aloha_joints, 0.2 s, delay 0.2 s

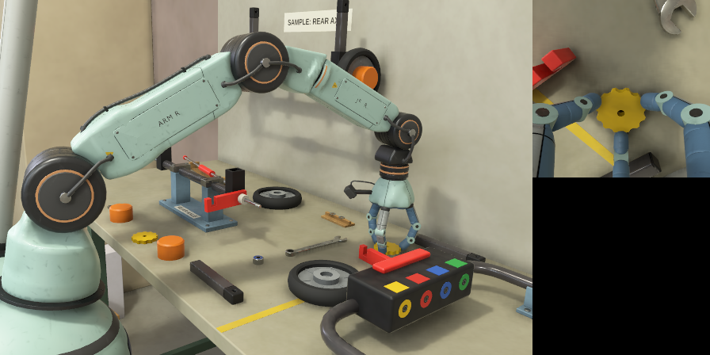R joints 13 42 65 3 62 -36, 591 -144 16, 0 0 -100, 93 37 0, 50, tips 0 -33 146, 28 16 146, -28 16 147. Torso joints 157. Base. Camera -231 -784 422, 58 77 -25, 80 -60 2
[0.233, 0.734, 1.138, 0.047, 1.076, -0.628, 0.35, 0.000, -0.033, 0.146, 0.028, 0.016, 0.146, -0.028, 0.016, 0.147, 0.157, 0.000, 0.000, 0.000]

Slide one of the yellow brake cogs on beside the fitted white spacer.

[0.233, 0.737, 1.134, 0.047, 1.079, -0.628, 0.18, 0.000, -0.014, 0.139, 0.005, 0.003, 0.136, -0.005, 0.003, 0.136, 0.157, 0.000, 0.000, 0.000]
